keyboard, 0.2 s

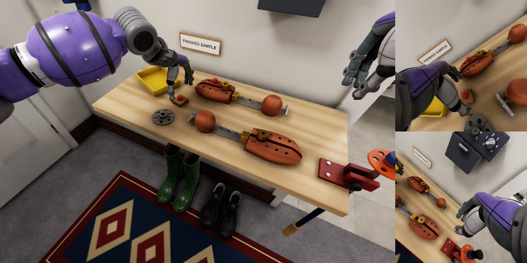R 257 173 250, 0 100 0, 30 0 95, 18, tips 15 30 124, 24 63 126, 6 63 125, -10 40 66. L -53 341 473, 4 100 -3, -49 0 -87, 76, tips 15 -1 124, 23 -93 125, 7 -92 126, -10 -40 66. Base. Camera 405, 0 75 66, 100 0 0

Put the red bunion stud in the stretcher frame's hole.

L> a4 f7 w6 i1 q1 j2
